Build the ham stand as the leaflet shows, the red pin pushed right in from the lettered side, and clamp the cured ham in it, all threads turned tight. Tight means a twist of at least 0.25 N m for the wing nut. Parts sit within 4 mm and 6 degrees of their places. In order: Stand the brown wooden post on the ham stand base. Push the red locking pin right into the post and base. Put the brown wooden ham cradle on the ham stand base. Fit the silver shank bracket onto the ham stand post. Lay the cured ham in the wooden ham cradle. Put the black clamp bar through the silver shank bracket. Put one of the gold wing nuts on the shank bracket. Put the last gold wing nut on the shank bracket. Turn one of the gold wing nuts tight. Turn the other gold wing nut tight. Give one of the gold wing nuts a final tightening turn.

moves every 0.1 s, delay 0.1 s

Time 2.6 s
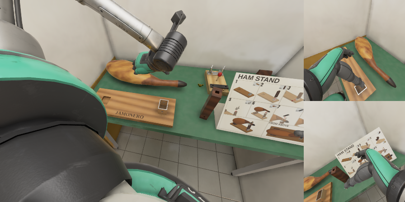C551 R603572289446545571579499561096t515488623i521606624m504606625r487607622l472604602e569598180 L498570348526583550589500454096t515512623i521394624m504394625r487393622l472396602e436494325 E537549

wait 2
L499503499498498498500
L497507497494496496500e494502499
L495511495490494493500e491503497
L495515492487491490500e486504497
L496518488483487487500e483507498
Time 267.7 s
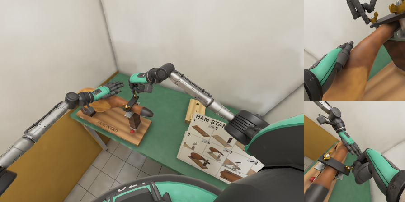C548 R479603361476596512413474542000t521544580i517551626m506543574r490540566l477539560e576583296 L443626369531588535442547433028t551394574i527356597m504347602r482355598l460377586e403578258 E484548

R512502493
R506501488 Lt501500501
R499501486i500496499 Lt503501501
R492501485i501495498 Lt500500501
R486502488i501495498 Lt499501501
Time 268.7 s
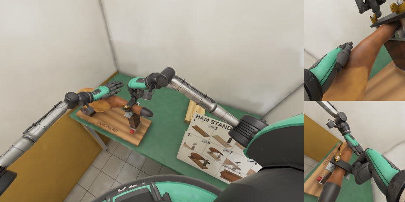C548 R475603352477597511413474542000t521544580i518542622m506543574r490540566l477539560e574585294 L442626369531588534443547433027t548394573i527356597m504347602r482355598l460377586e402578258 E484548

R495501518i499504501
R502502520i499503501
R509502519i499504502
R514502516 Lt501501500
R517502511i499504501
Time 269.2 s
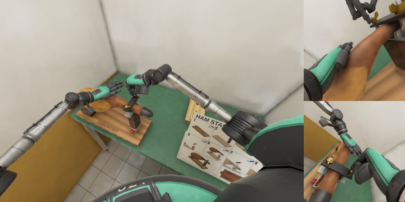C548 R475603359476597511413474542000t521544580i517547624m506543574r490540566l477539560e573583297 L443626369531588535442547433027t549394574i527356597m504347602r482355598l460377586e403578258 E484548

R519502506i499503501
R517502499i499503501 Lt501500501
R513502493
R507501488i500499499 Lt499500501
R500501486i500498499 Lt500501501
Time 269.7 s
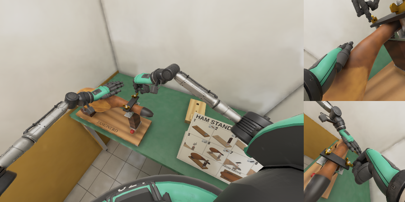C548 R483603358476596512413474542000t521544580i516554626m506543574r490540566l477539560e580583293 L443626369531588535442547433028t551394574i527356597m504347602r482355598l460377586e402578257 E484548

R493502487i500498499 Lt501501501
R486502488i500496499 Lt501501501
R481502490i500497499
R478501495i500498500
R479501503i500499500 Lt499500500
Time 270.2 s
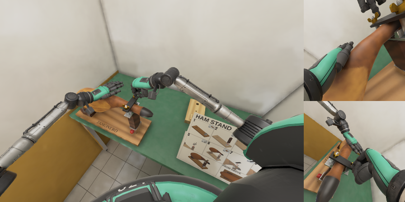C548 R479604351477597512413474542000t521544580i518546624m506543574r490540566l477539560e577585293 L442626369531588535443547433028t551394574i527356597m504347602r482355598l460377586e402578258 E484548

R482501509i499500500
R488502515i499502501
R494501518i499505501
R502501519i499507502
R508501518
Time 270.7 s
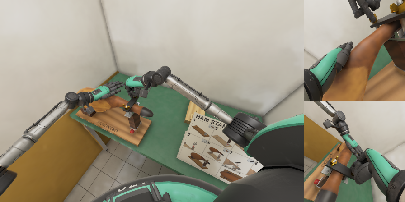C548 R473604356477597511413474542000t521544580i518544623m506543574r490540566l477539560e572584296 L443626369531588534443547433027t549394574i527356597m504347602r482355598l460377586e402578258 E484548

R513502516i499507502 Lt500500501
R517502512i498506502
R519502506i500498499
R517502500i501494498 Lt500501500
R513502494 Lt501501500
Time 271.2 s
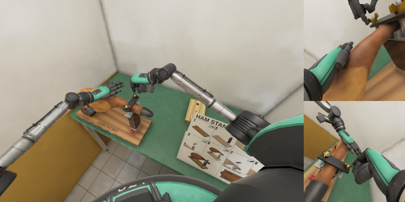C548 R481604360476596512413474542000t521544580i516553626m506543574r490540566l477539560e577583295 L443626369531588535442547433028t550394574i527356597m504347602r482355598l460377586e402578257 E484548

R507502489i501492498
R500502486i501492497 Lt503501501
R494501485i501491497 Lt501501501
R488501487i501492497
R483501491
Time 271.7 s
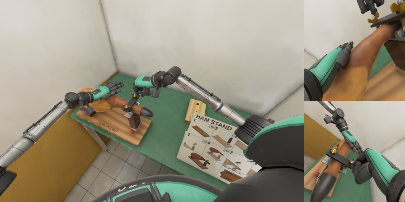C548 R482604353477596512413474542000t521544580i518544623m506543574r490540566l477539560e580584292 L442626369531588535443547433028t551395574i527356597m504347602r482355598l460377586e402578257 E484548

R480502496i501497498 Lt501500500
R479501503
R484501509i500501501
R490501515i499504502
R496501514i499504502 Lt501501501
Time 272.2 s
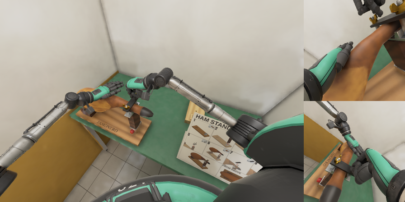C548 R474604353476597511413474542000t521544580i519538620m506543574r490540566l477539560e573585295 L443626369531588534443547433027t550394573i527356597m504347602r482355598l460377586e403578258 E484548

R500500508i500501500
R502492502i499501501
R502480501
R500478502i499505502
R499488503
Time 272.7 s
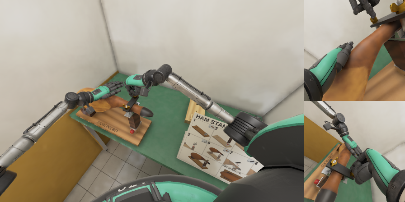C548 R474598354476596512413474542000t521544580i518543623m506543574r490540566l477539560e573583296 L442626369531588535443547433028t550394574i527356597m504347602r482355598l460377586e402578258 E484548

R498498503
Ri499504501
hold
Rt500501502i499507502
Rt499499517i497520505
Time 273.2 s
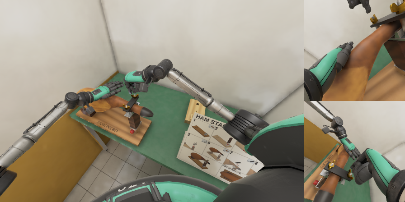C548 R474597354476597512413474542000t521544581i518546624m506543574r490540566l477539560e573583297 L443626369531588535443547433028t551394574i527356597m504347602r482355598l460377586e402578258 E484548

Rt497482538i497537505l501500500
Rt495453541i498546501
Rt495449525i499541496l501500500
Rt497461506i500526495
hold
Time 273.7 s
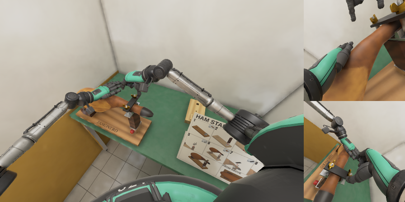C548 R474597354476597512413474542063t515495625i514601625m506543574r490540566l478539560e573583297 L443626369531588534443547433028t551394574i527356597m504347602r482355598l460377586e402578258 E484548

Rt500493499
hold
R499501503500499499500t500508501i500495502
R500501503500496499500t500512501i501489501
R500501503500492499500t500512501i501489501
R500501504500487498500t500511500i500488500
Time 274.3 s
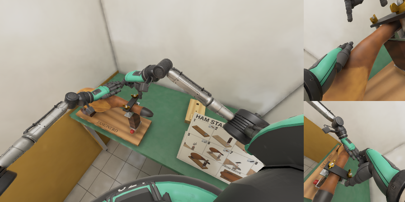C548 R474596354477597511411474539057t515498624i515596626m506543574r490540566l478539560e573582298 L443626369531588534443547433028t551394574i527356597m504347602r482355598l460377586e402578258 E484548

R500502504500484497500t500512500i500488500
R500501504501482496500t500512500i500487500
R500502503501482496500t500512500i500488500
R500501503500481496500t500511500i500488500
R500501504500481496500t500509500i500488500
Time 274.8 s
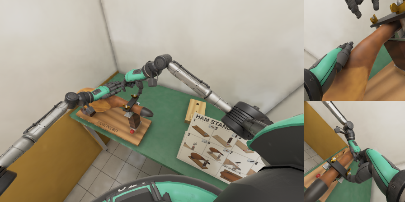C548 R475597354480598506403480511031t515515625i515578625m506543574r490540566l478539560e570577303 L443626369531588535443547433028t551394574i527356597m504347602r482355598l460377586e402578258 E484548

R500501504501481496500t500508500i500489500
R500501504501482496500t500509500i500495500
R500501503500482497500t500503500i500496500
R500501503500481496500t500504500
R500502503500481496500t500503499i500494499r500500499
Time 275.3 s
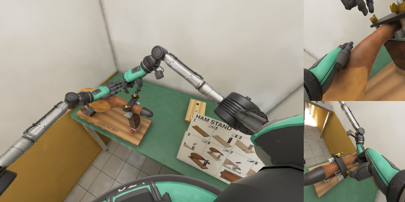C548 R476597355485599502403486478014t515526625i516567626m506543574r490540566l478539560e562572309 L443626369531588535443547433028t550394574i527356597m504347602r482355598l460377586e402578258 E484548

R500501504500481496500t500502500i500499500
R500501503501482496500
R500501503501482496500
R500501503501482496500
R500501504500481496500
